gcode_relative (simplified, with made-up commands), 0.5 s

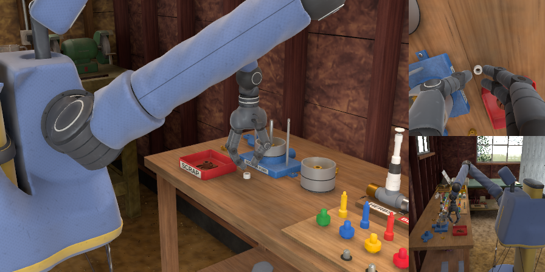R 589 -160 57, 0 0 -100, -94 34 0, 19, tips 0 -21 177, 15 20 178, -15 20 178. Base. Camera -262 -1198 594, 52 79 -32, 83 -56 -2

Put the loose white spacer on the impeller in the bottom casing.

G91 G1 X0.2 Y0.5 Z-16.4 A0.0 B0.0 C0.0 S18.5
